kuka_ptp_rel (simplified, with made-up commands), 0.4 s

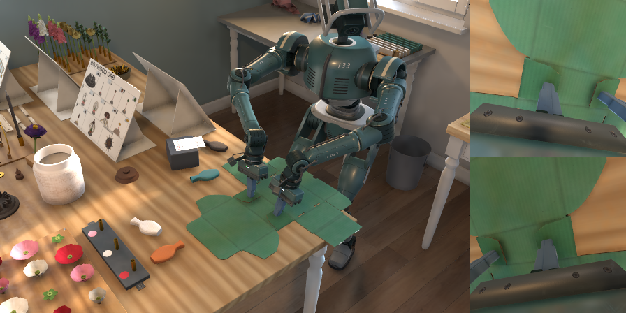R joints 87 7 -104 59 -93 64 -112, 604 -12 24, 23 10 -97, -21 -96 -15, 0. L joints 87 20 -102 57 97 -62 25, 629 118 24, 18 -18 -97, -21 -97 14, 0. Torso joints 298. Base. Camera 1689 745 1109, -65 -50 -57, -61 79 0

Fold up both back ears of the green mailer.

R: PTP_REL {A1 5.79, A2 1.51, A3 1.39, A4 4.60, A5 2.01, A6 6.54, A7 1.70}
L: PTP_REL {A1 5.72, A2 2.77, A3 0.95, A4 5.58, A5 -0.44, A6 -5.53, A7 2.97}
SET_torso({t1 1.8})
